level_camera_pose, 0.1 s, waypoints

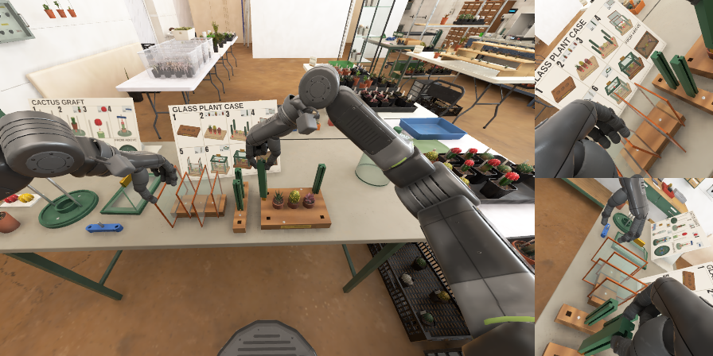R -12 299 358, -2 100 1, -99 -2 16, 4, tips 15 36 123, 15 63 125, 6 45 63, -10 43 56, -22 42 51. L -266 336 306, 0 100 0, -32 0 -95, 48, tips 15 -15 124, 21 -78 126, 4 -78 126, -12 -78 122, -28 -81 109. Base. Head -1 40. Camera 537, 0 69 72, 100 0 0
R497575339498600501401498516004t500500500i500500500m500500500r500500500l500500500 L434584327500600500468500405048t500500500i500500500m500500500r500500500l500500500 B500500500 E500500

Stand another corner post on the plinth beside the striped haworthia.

R499581334498600500400498501000t506539477i509459476m500499501 L433584327500600500468500405049 B499500500
